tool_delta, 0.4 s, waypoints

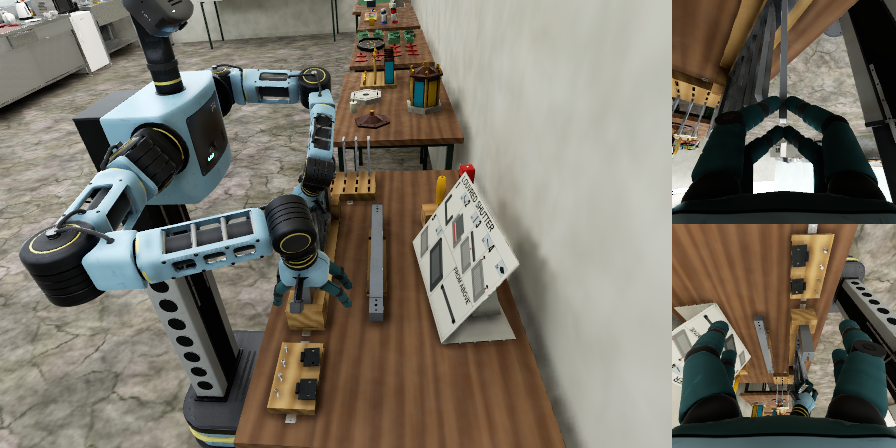R -86 552 544, 3 95 31, -100 0 9, 112, tips 19 -66 131, 19 66 131, -19 66 131, -19 -66 131. L -147 654 992, -30 80 52, -84 4 -54, 2, tips 19 8 131, 19 -10 132, -19 -6 129, -19 5 129. Base. Camera 892, -4 59 81, 100 8 0

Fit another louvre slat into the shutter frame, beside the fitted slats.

R500500500500500500500 L523498491499486501498t500487495i500522489m500515492r500486493 B500500500
